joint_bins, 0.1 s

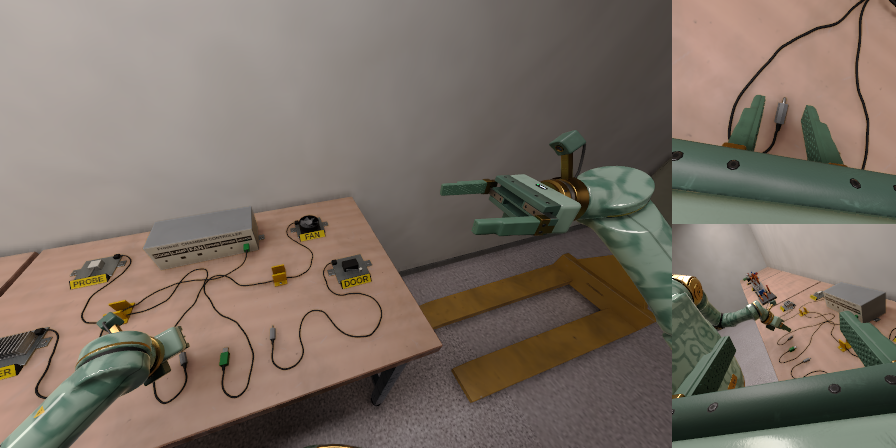R joints 34 51 -13 107 -70 86 -73, 409 -187 404, -2 100 -8, 99 1 -15, 110. L joints -25 40 0 137 42 -106 -80, 294 384 72, 38 31 -87, 64 -77 1, 40. Torso joints 431. Base. Camera 121 3 615, 75 3 -67, 3 -100 0

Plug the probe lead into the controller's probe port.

128 128 128 128 128 128 128 255 123 128 129 129 125 132 129 92 128 128 128 128
